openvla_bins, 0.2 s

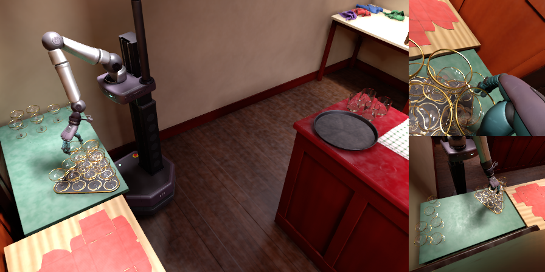R -729 63 1840, 0 75 66, -49 57 -65, 80, tips 16 -1 125, 23 95 126, 6 94 126, -10 43 56, -22 42 51. Base. Camera 1483, 0 -75 -66

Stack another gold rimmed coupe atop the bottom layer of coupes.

128 128 128 128 128 128 174 127 128 128 128 128 128 128 128 128 128 128 128 128 128 128 128 128 128
